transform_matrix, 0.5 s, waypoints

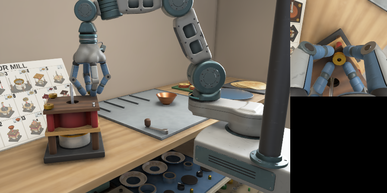R 492 318 185, 0 0 -100, -94 34 0, 33, tips 0 -26 157, 26 0 158, 0 26 158, -26 0 158. Base. Camera -265 817 397, 68 -69 -26, -71 -70 0
matrix: -0.336 -0.942 -0.003 0.492 -0.942 0.336 0.000 0.318 0.002 0.003 -1.000 0.185; gripper: 0.033; thumb: 0.000 -0.026 0.157; index: 0.026 0.000 0.158; middle: 0.000 0.026 0.158; ring: -0.026 0.000 0.158
base: 0.000 0.000 0.000

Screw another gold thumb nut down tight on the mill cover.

matrix: -0.187 -0.982 0.000 0.492 -0.982 0.187 0.001 0.317 -0.001 0.000 -1.000 0.186; gripper: 0.008; thumb: 0.000 -0.019 0.157; index: 0.018 0.000 0.158; middle: 0.000 0.017 0.158; ring: -0.018 0.000 0.157
